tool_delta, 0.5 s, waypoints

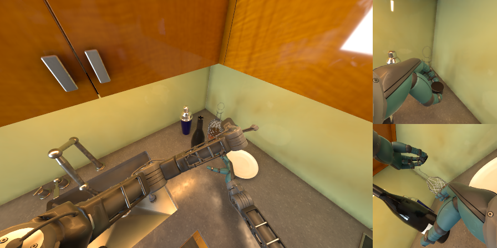R 152 620 354, -81 1 59, 59 0 81, 96, tips 15 -12 123, 21 106 124, 4 107 125, -13 107 122. L 262 490 466, 56 75 36, 40 13 -91, 27, tips 15 -26 124, 24 -69 125, 6 -67 125, -10 -43 55. Base. Camera 742, 0 70 72, 100 0 0

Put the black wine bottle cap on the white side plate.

R493421329501500500500t500499500i500500500m500500501r500499500 L428603646476505527484t501481494i499511497m500508497r500500500 B500500500
